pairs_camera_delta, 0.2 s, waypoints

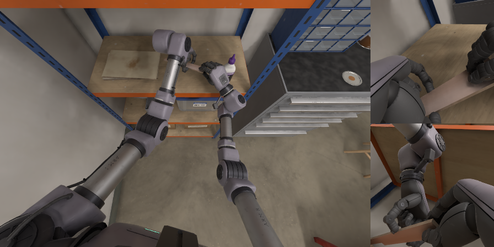R 80 -257 623, -57 -61 55, -27 -50 -82, 0, tips 15 38 124, 21 54 125, 5 53 125, -11 48 121, -29 49 109. L 21 -289 674, 17 44 88, -47 82 -32, 17, tips 15 -24 108, 23 -67 109, 5 -45 63, -12 -43 56, -28 -40 51. Base. Camera 1540, 0 -36 -93

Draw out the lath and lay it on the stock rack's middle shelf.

R: position x=-2 y=+0 z=+13 rotation rx=+0.0 ry=+0.1 rz=+1.6 grip=-1 thumb thumb_x=+3 thumb_y=+20 thumb_z=-8 index index_x=-1 index_y=-9 index_z=-3 middle middle_x=+0 middle_y=-15 middle_z=-9 ring ring_x=+0 ring_y=+0 ring_z=+0 little little_x=+0 little_y=+0 little_z=+0 | L: position x=+0 y=-1 z=+13 rotation rx=+0.6 ry=-0.1 rz=+1.5 grip=-15 thumb thumb_x=+2 thumb_y=-12 thumb_z=-3 index index_x=-1 index_y=+14 index_z=-7 middle middle_x=+0 middle_y=+0 middle_z=+0 ring ring_x=+0 ring_y=+0 ring_z=+0 little little_x=+0 little_y=+0 little_z=+0 | base forward=+0 left=+0 turn_left=+0.0
